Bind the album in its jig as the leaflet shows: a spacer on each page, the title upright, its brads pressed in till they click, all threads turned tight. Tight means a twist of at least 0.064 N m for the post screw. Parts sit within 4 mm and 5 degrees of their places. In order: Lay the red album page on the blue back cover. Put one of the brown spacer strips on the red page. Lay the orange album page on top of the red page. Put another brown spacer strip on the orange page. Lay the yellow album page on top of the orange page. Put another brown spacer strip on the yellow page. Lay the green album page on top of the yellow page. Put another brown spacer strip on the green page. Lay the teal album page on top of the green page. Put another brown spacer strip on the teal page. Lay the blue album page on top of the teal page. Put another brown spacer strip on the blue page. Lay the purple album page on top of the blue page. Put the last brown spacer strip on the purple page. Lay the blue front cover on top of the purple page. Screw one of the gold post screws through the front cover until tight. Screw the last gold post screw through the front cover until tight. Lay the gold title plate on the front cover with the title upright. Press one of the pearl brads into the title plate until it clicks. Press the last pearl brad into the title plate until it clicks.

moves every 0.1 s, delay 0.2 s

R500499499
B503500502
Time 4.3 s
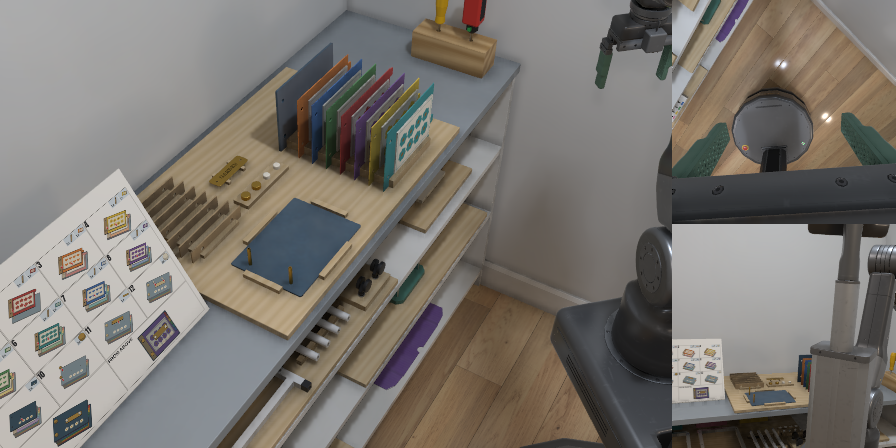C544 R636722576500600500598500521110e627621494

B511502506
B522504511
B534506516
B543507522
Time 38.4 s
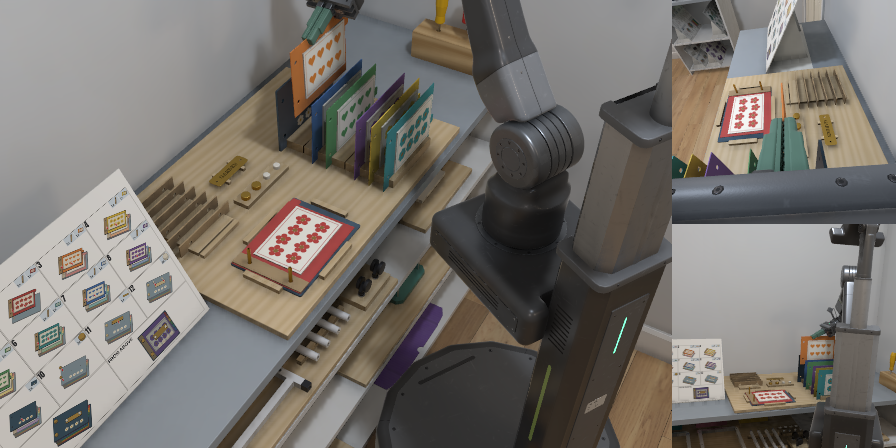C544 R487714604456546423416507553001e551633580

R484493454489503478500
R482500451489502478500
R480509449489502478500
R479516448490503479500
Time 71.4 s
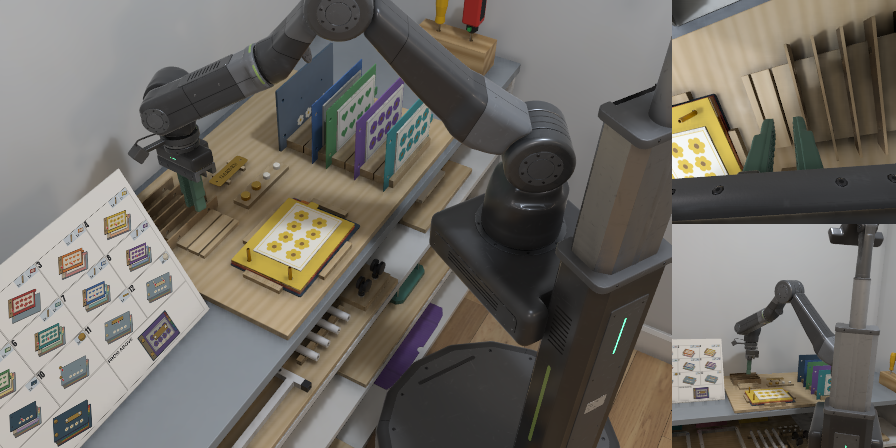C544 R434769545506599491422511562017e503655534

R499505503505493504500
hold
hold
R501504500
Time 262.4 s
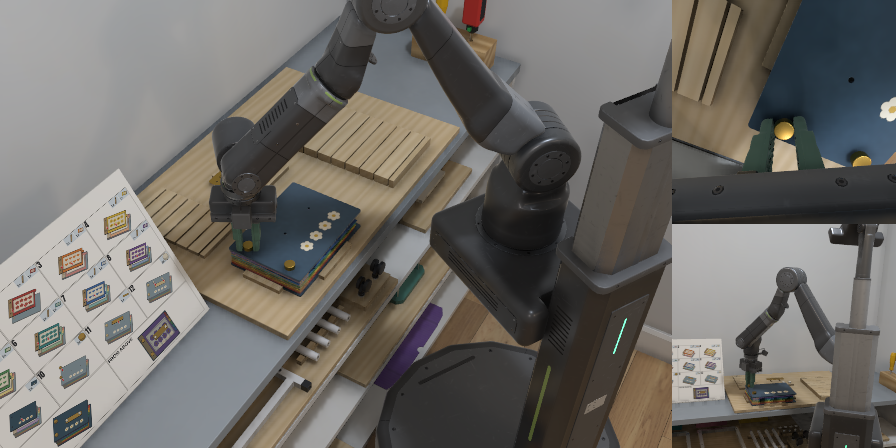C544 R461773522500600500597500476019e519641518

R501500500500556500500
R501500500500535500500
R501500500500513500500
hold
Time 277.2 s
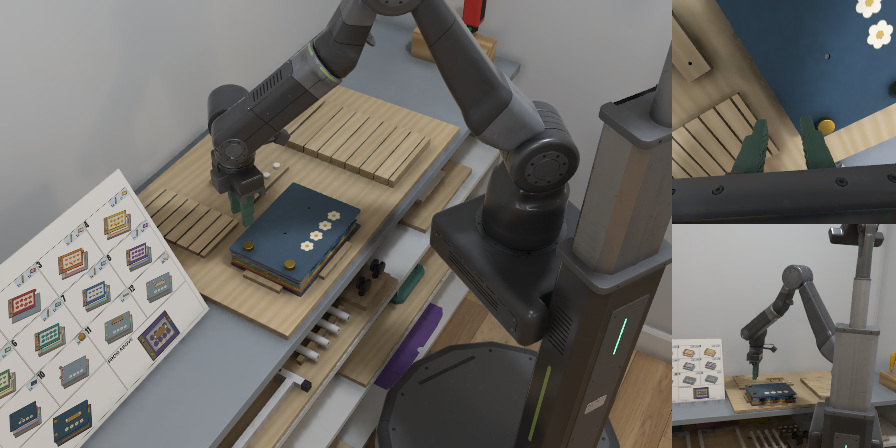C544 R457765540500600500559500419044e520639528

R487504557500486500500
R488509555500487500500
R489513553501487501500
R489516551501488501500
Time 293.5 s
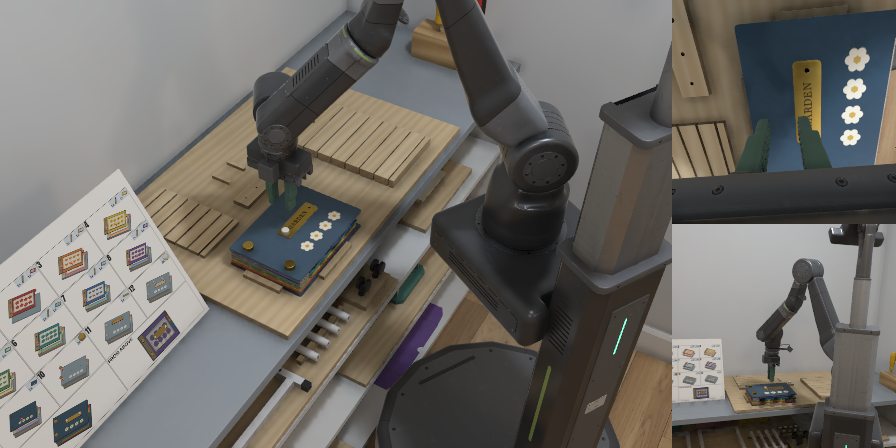C544 R476765548500600500585500448027e529633535

R494511559
R494515555
R495518549
R497518537
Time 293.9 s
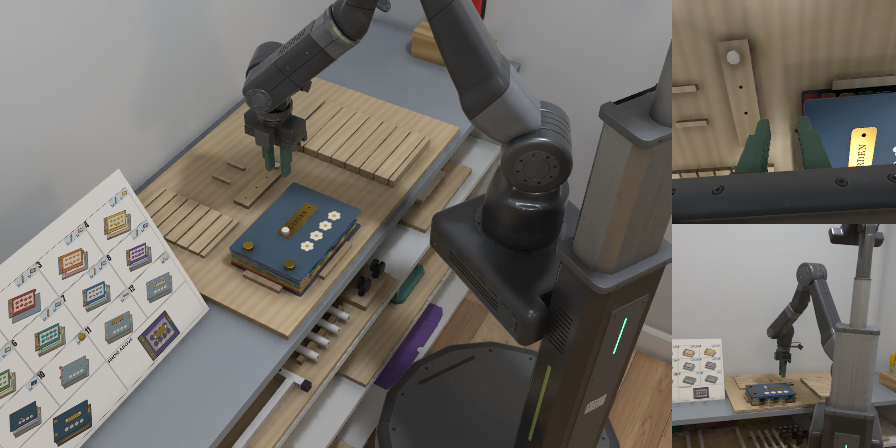C544 R472768574500600499585500448027e522638549

R498514524
R499507511
hold
hold
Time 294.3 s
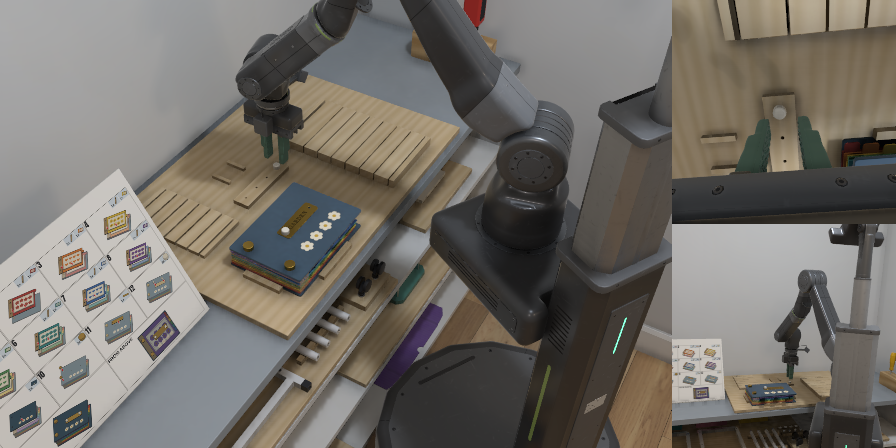C544 R470775588500600499585500448027e518644556

hold
hold
hold
R501506499
R501512499
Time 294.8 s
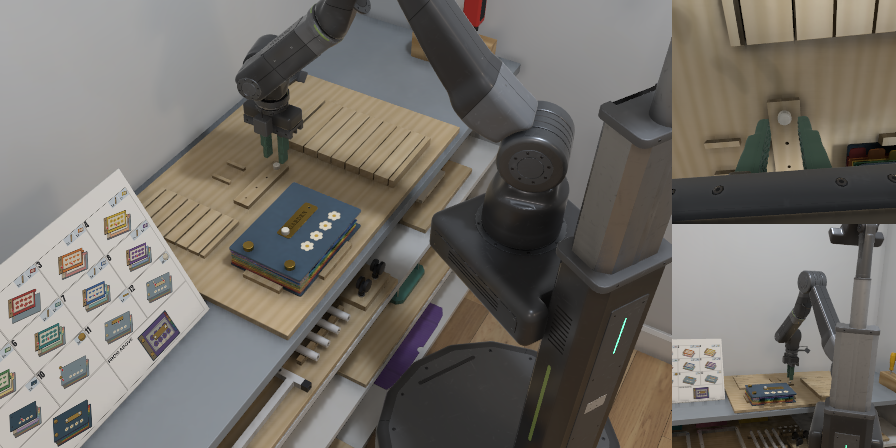C544 R470775588500600500585500448027e518644556

R501513500
R501511500
R502506500
hold
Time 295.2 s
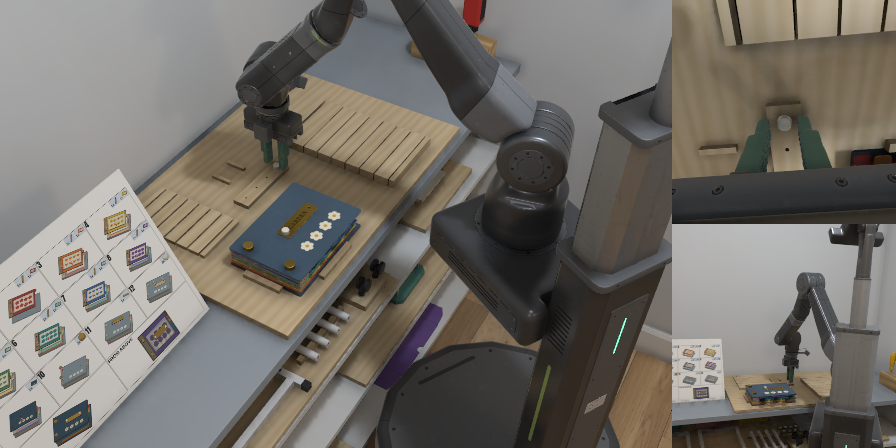C544 R470780588500600500585500448027e514647557

hold
R501499500500500500493
hold
hold
hold
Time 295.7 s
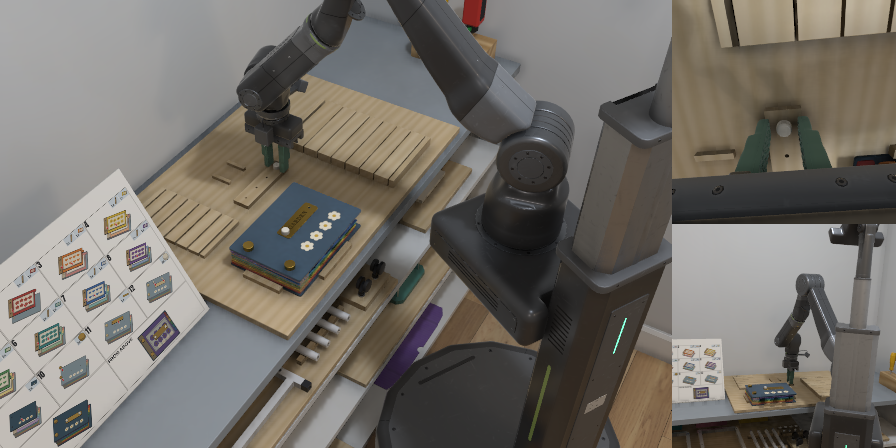C544 R471781589500600500585500448027e514647557

R501499499500500500493
hold
R501499499500500500495
hold
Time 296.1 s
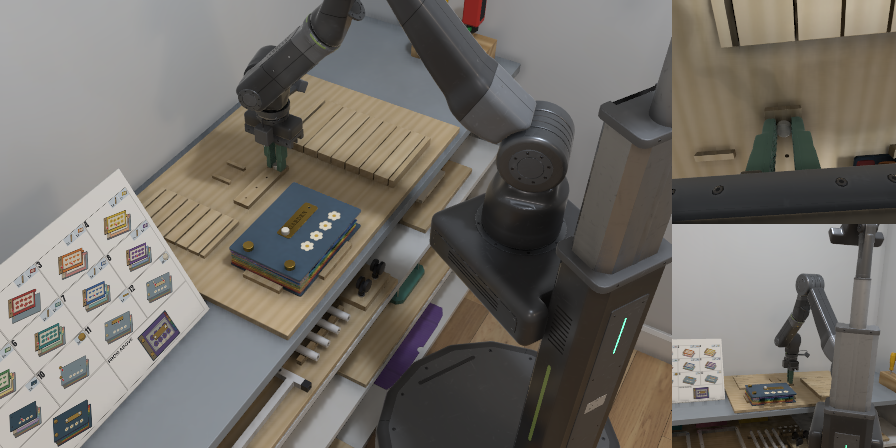C544 R470781588500600500585500448014e514647557

R501499500500500500495
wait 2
R501492498
R502483496
R506472489
R510467481
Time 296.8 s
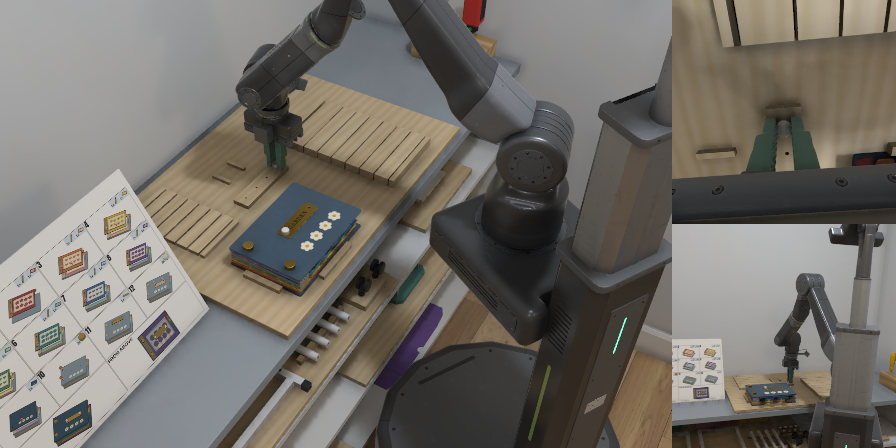C544 R471778588500600500585500448014e516645556

R514471470
R518480460
R522488452
R524493449
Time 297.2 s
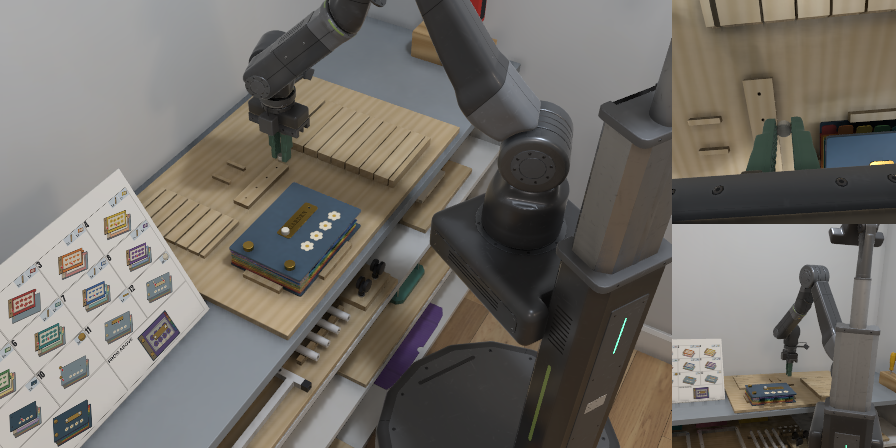C544 R475767578500600500585500448014e524638550

R523496450
R521498455
R516501466
R511503479
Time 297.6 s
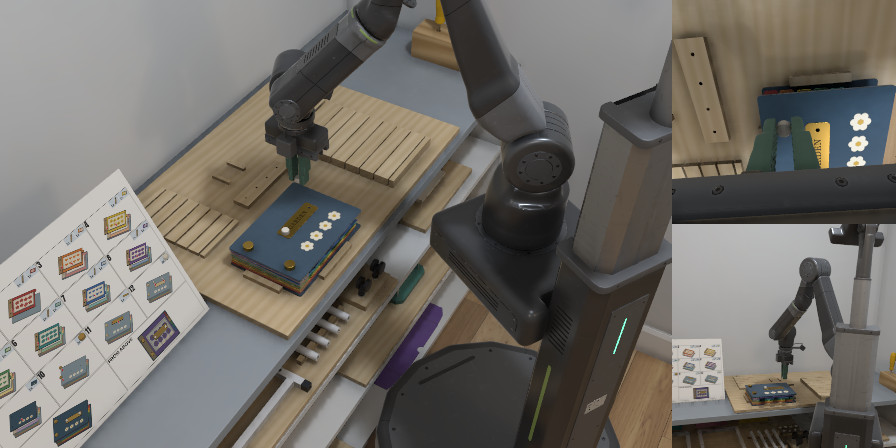C544 R486765554500600500585500448014e534630536

R505503491
hold
R501500500
hold
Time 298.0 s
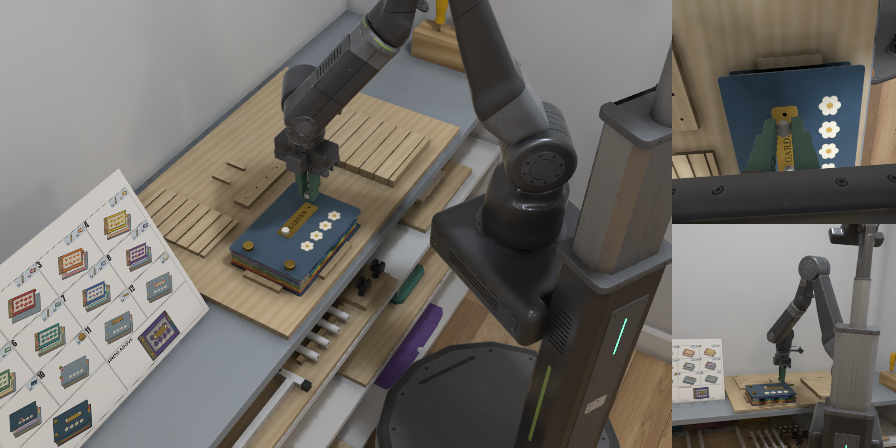C544 R488766549500600500585500448014e535629533

R501500500
R501505501
R502510501
R501512501
R501510500
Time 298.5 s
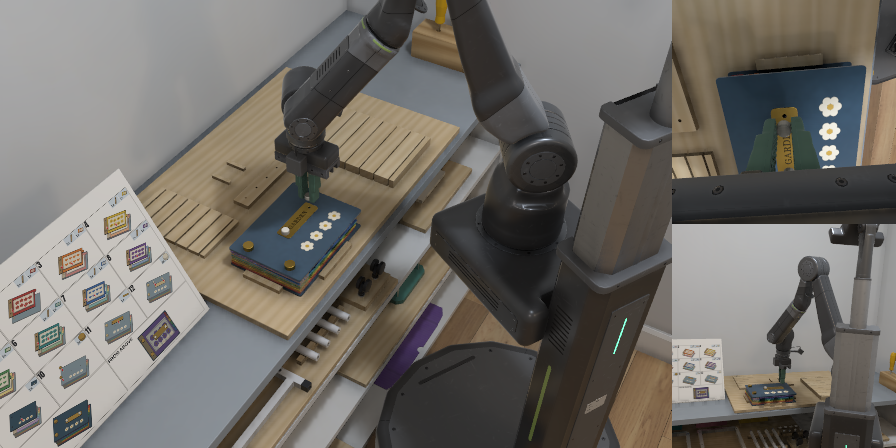C544 R488768549500600500585500448014e533630533

R501507500
R501505500
R501504500
R501504500
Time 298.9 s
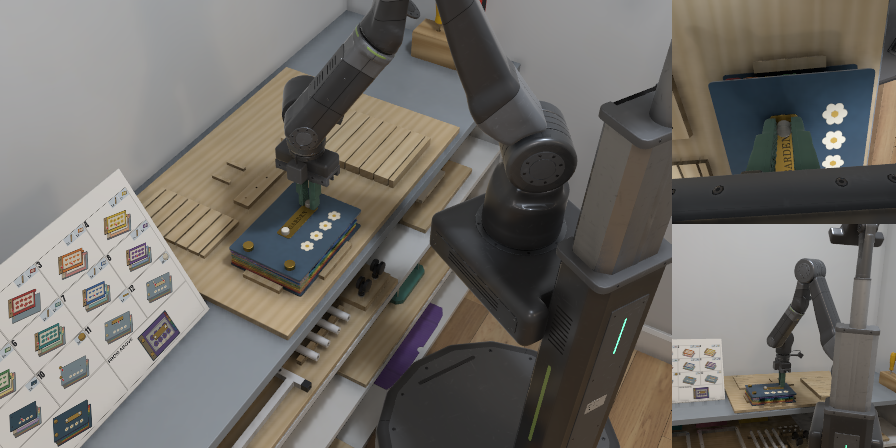C544 R488772549500600500585500448014e530632533

R501504500
R501504500
hold
R501503501500500500500
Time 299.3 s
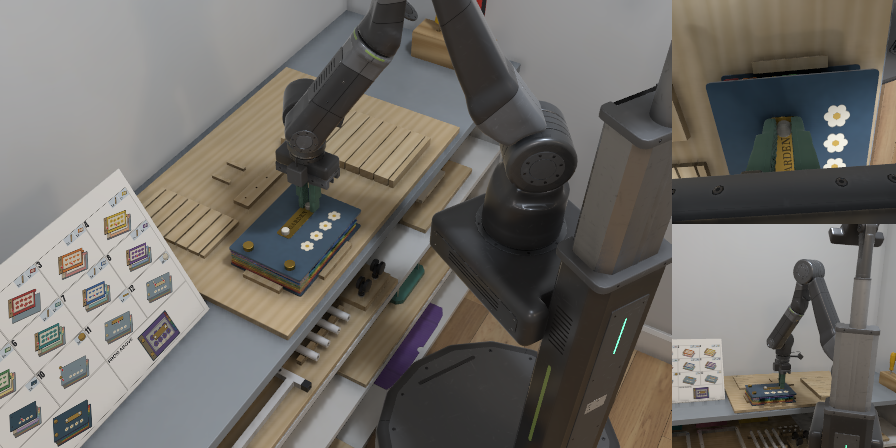C544 R488773549500600500585500448014e529633533

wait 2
R501501500
R501500500
R501498501
R501497501
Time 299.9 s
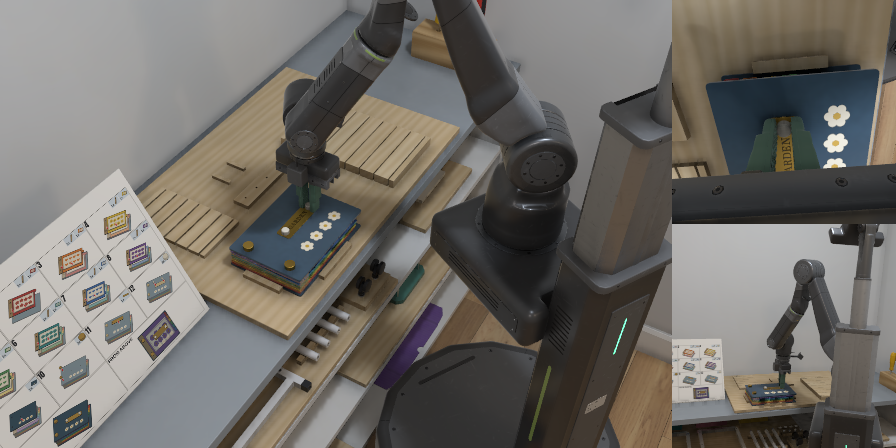C544 R488773549500600500585500448014e529633533

hold
hold
hold
hold
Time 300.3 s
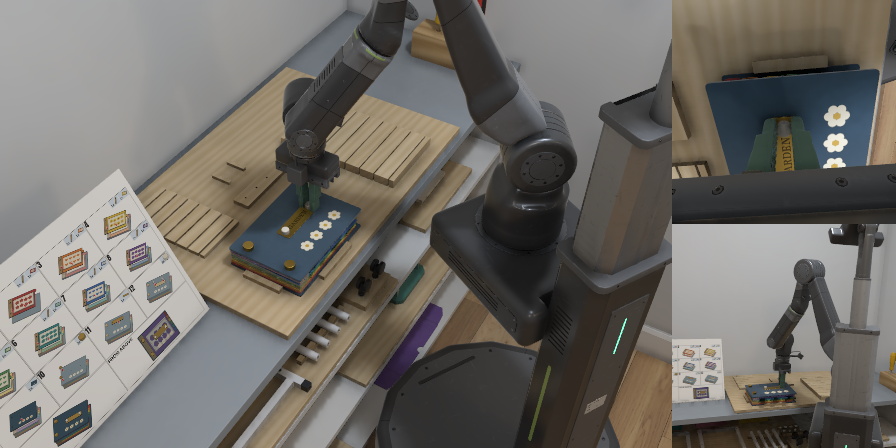C544 R488772549500600500585500448014e530632533

R501500500
R501501500
R501501501500500500513
hold
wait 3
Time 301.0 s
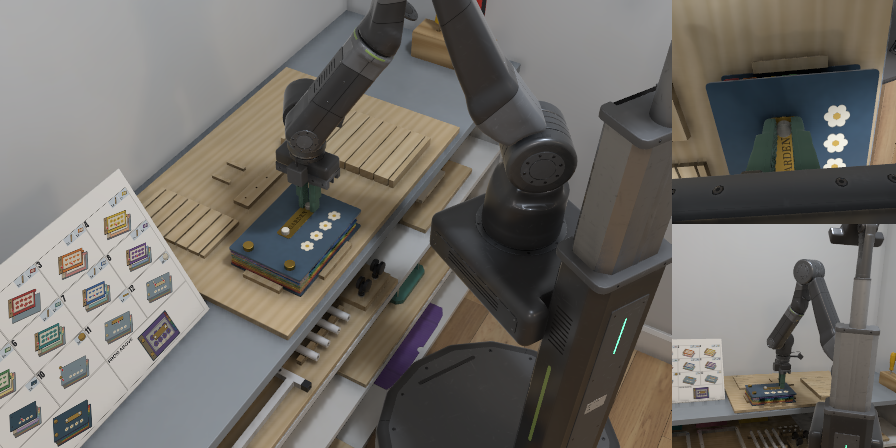C544 R488773549500600500585500448014e529633533

hold
hold
hold
R501493500
R501484500500500500534
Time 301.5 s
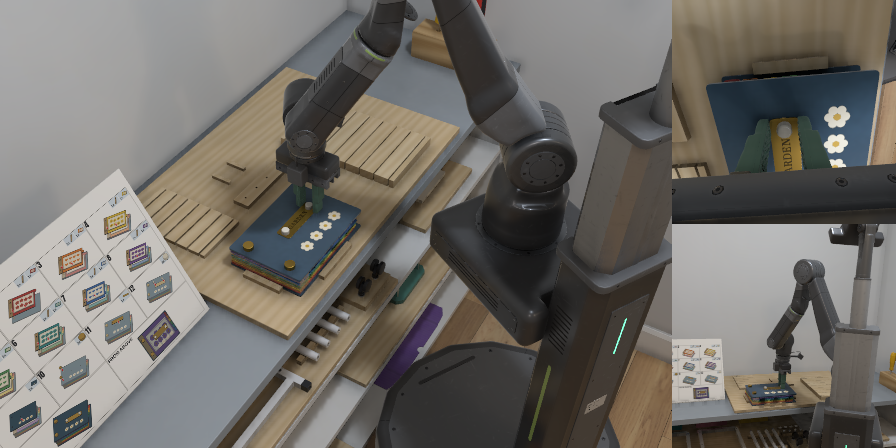C544 R488773549500600500585500448027e529633533

R505474500
R511467500
R517461500
R520458499
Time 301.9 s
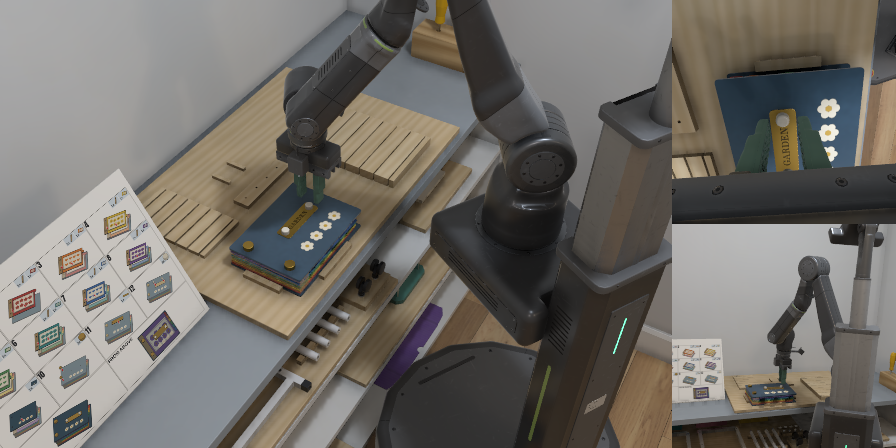C544 R490763549500600500585500448039e539627533

R522458499
R522459500
R519465500
R515474500
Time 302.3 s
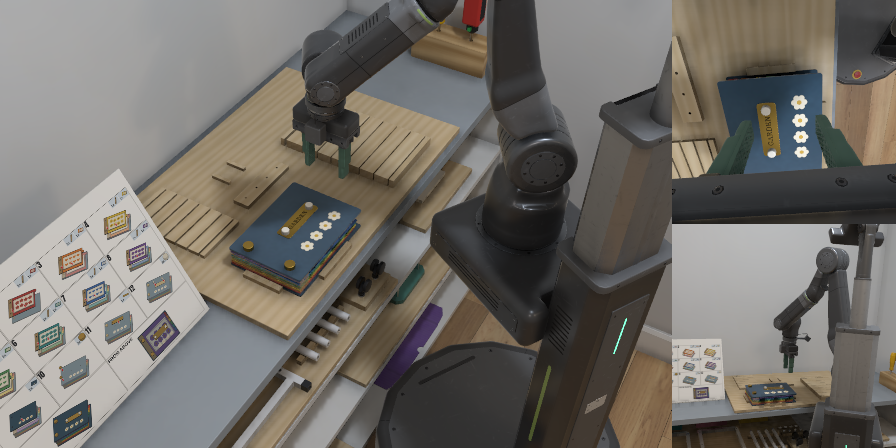C544 R499745549500600500585500448061e561619533

R508487500
hold
R500500501
hold
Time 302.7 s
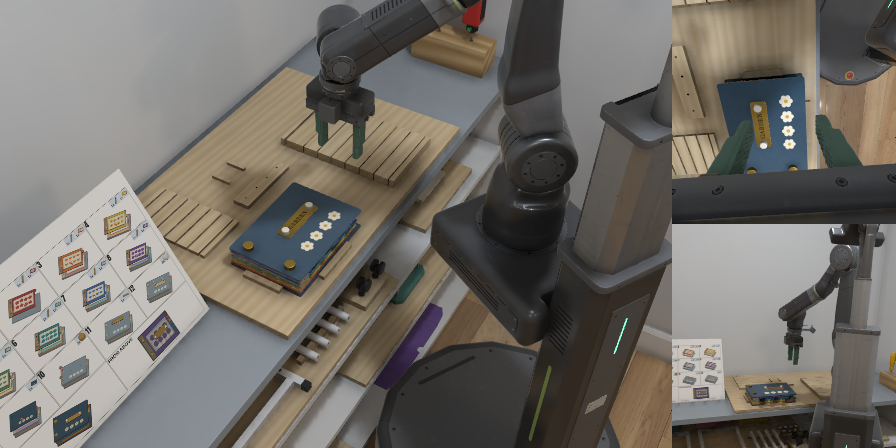C544 R503738548500600500585500448061e570618533

hold
hold
hold
R500500500
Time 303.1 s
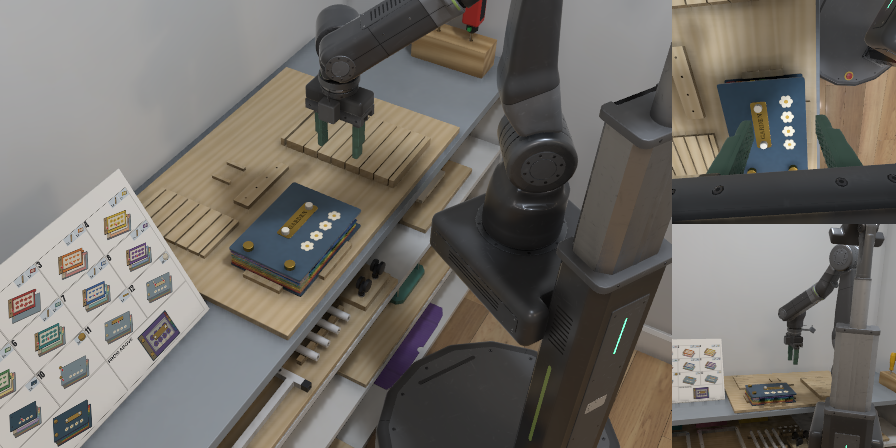C544 R503738549500600500585500448061e570618533

hold
hold
R501500501
hold
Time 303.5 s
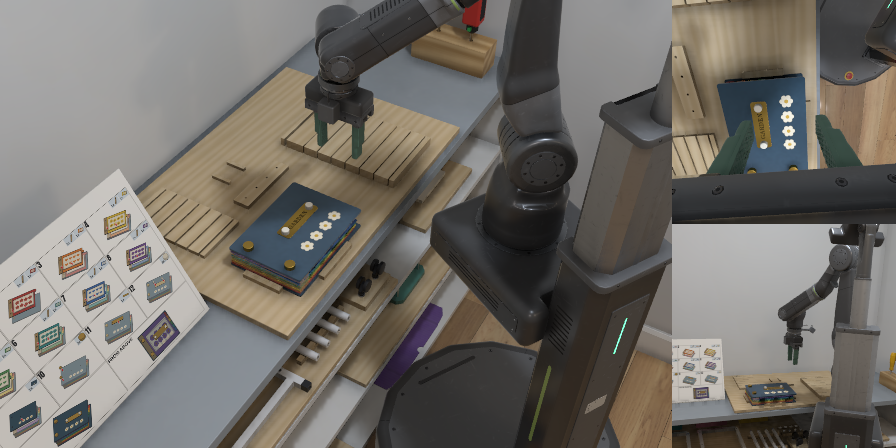C544 R503738549500600500585500448061e570618533

done
